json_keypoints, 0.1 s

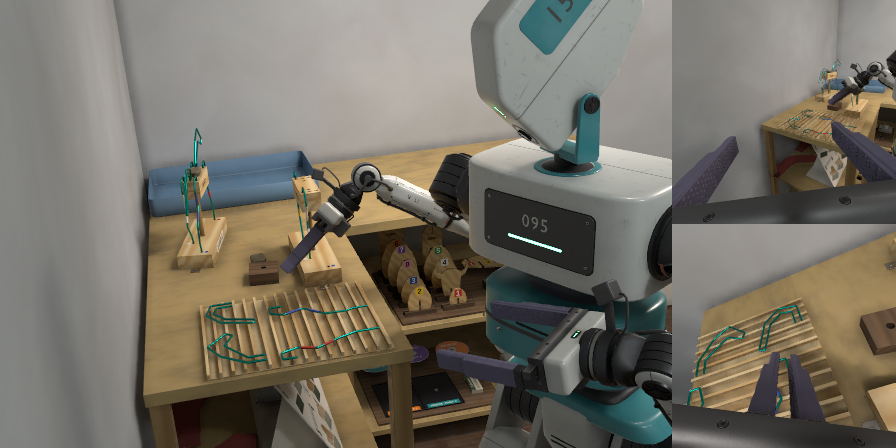R 192 -616 925, 68 -29 -68, -67 -63 -39, 13. L 349 54 1088, 16 -98 -15, -98 -17 8, 128. Base. Camera 1067 683 1639, -57 -73 -37, -77 64 -7
{"right": {"points": [110.8, -581.3, 1006.4, 202.9, -605.9, 931.6, 180.7, -626.8, 918.5]}, "left": {"points": [330.3, 171.3, 1106.6, 276.5, 41.6, 1094.1, 421.9, 66.9, 1082.6]}, "base": [0.0, 0.0, 0.000]}

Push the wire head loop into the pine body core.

{"right": {"points": [166.4, -577.0, 1011.5, 247.2, -595.7, 923.2, 223.0, -615.2, 911.4]}, "left": {"points": [330.3, 171.3, 1106.8, 276.5, 41.6, 1094.3, 421.9, 66.8, 1082.8]}, "base": [0.2, 0.0, 0.000]}
